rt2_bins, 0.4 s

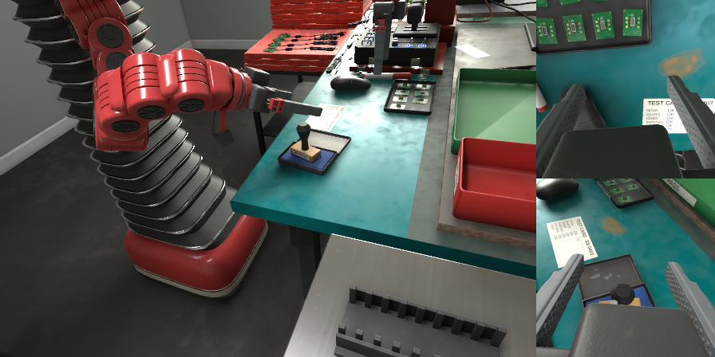R 603 -193 139, 45 74 -50, 85 -52 0, 80. L 707 84 113, 0 0 -100, 0 -100 0, 80. Camera 832 -756 450, -39 68 -62, 91 40 -13

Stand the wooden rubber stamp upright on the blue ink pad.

0 127 126 136 128 128 128 0 128 128 128 128 128 128 0
